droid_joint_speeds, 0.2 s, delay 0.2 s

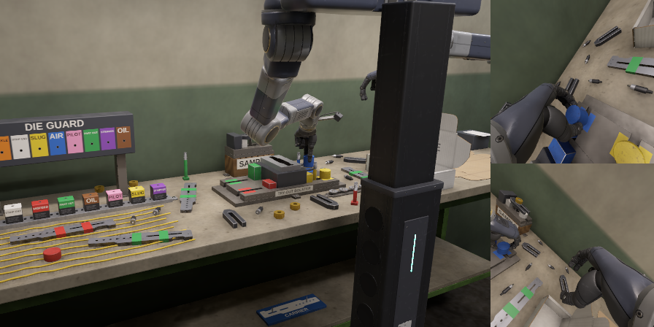R joints 104 85 -93 110 90 -44 -8, 422 -400 298, 15 3 -99, 97 20 15, 52, tips 15 13 124, 24 80 125, 7 80 125, -10 40 66, -21 39 59. L joints -15 39 -53 65 8 -60 37, 479 -163 87, 0 0 -100, -86 51 0, 33, tips 16 -23 124, 23 -71 125, 6 -71 125, -10 -42 56, -22 -42 51. Torso joints 745. Base. Camera -849 816 518, 85 -45 -27, -47 -88 1

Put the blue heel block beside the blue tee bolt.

[-0.01, 0.00, 0.00, 0.00, 0.00, 0.00, 0.01, 0.45, 0.000, 0.000, 0.000, 0.000, 0.000, 0.000, 0.000, 0.000, 0.000, 0.000, 0.000, 0.000, 0.000, 0.000, 0.000, -0.01, 0.01, 0.00, -0.01, 0.00, 0.00, 0.00, 0.81, 0.000, 0.000, 0.000, 0.000, 0.000, 0.000, 0.000, 0.000, 0.000, 0.000, 0.000, 0.000, 0.000, 0.000, 0.000, 0.000, 0.000, 0.000, 0.00]
